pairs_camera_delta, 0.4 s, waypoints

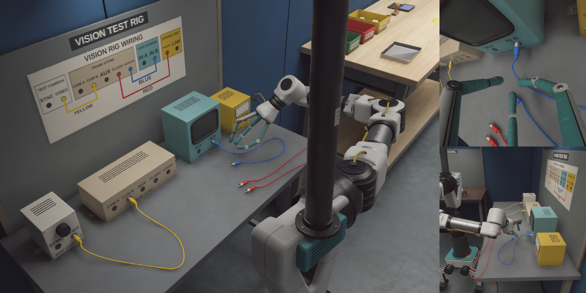R 64 -12 1568, -67 68 30, 70 45 56, 26, tips 0 -27 200, 14 8 199, -14 8 199. Base. Camera 1010, -2 -80 -60

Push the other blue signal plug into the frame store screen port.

position x=+23 y=+21 z=+5 rotation rx=-0.7 ry=-14.5 rz=-9.9 grip=+1 thumb thumb_x=+0 thumb_y=+0 thumb_z=+0 index index_x=+1 index_y=+1 index_z=+0 middle middle_x=-1 middle_y=+0 middle_z=+0 | base forward=+0 left=+0 turn_left=+0.0
